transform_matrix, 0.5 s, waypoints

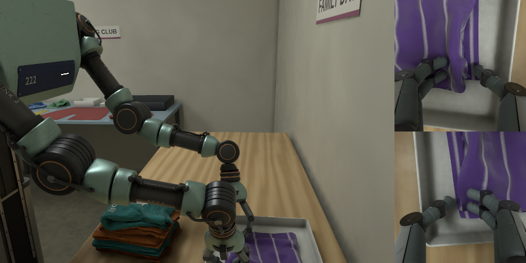R 567 -61 32, 6 37 -93, 100 0 6, 20, tips 0 -19 146, 12 18 147, -12 18 147. L 580 77 30, 9 -37 -93, -100 -2 -10, 40, tips 0 29 146, 12 -28 147, -12 -28 147. Base. Camera 598 -707 565, -14 95 -28, 99 14 -3
right matrix: -0.018 0.998 0.056 0.567 0.929 -0.004 0.371 -0.061 0.370 0.059 -0.927 0.032; gripper: 0.020; thumb: 0.000 -0.019 0.146; index: 0.012 0.018 0.147; middle: -0.012 0.018 0.147
left matrix: -0.021 -0.995 0.095 0.580 -0.930 -0.016 -0.368 0.077 0.367 -0.096 -0.925 0.030; gripper: 0.040; thumb: 0.000 0.029 0.146; index: 0.012 -0.028 0.147; middle: -0.012 -0.028 0.147
base: 0.000 0.000 0.000

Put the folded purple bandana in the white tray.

right matrix: -0.020 0.998 0.061 0.567 0.928 -0.004 0.371 -0.061 0.371 0.064 -0.926 0.072; gripper: 0.021; thumb: 0.000 -0.020 0.146; middle: -0.012 0.019 0.147
left matrix: -0.023 -0.995 0.101 0.588 -0.927 -0.016 -0.374 0.076 0.373 -0.102 -0.922 0.056; gripper: 0.026; thumb: 0.000 0.021 0.145; index: 0.012 -0.021 0.146; middle: -0.012 -0.020 0.147
